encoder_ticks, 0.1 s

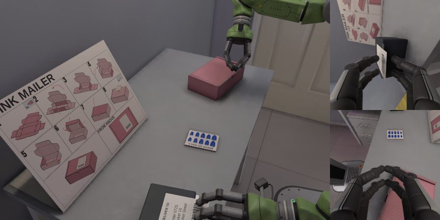R joints 14 -11 85 20 84 -126 37, 517 -143 134, 1 64 -77, 100 -2 0, 0, tips 19 -7 146, 18 6 146, -18 6 146, -18 -6 146. L joints 46 -17 31 73 82 -54 -61, 547 444 75, 95 3 -31, -31 -1 -95, 26, tips 18 21 147, 18 -21 147, -18 -21 147, -18 21 146. Torso joints 714. Base. Camera 547 790 612, 19 -78 -60, -97 -24 0
2206,1919,3017,2277,3007,610,2471,0,19,-7,146,18,6,146,-18,6,146,-18,-6,146,2577,1856,2397,2884,2977,1431,1348,26,18,21,147,18,-21,147,-18,-21,147,-18,21,146,714,0,0,2048

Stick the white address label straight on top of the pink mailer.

2206,1919,3017,2277,3007,610,2471,0,19,-5,145,18,1,144,-18,1,144,-18,-1,144,2577,1856,2397,2884,2977,1431,1349,15,18,16,147,18,-15,147,-18,-15,147,-18,16,147,714,0,0,2048
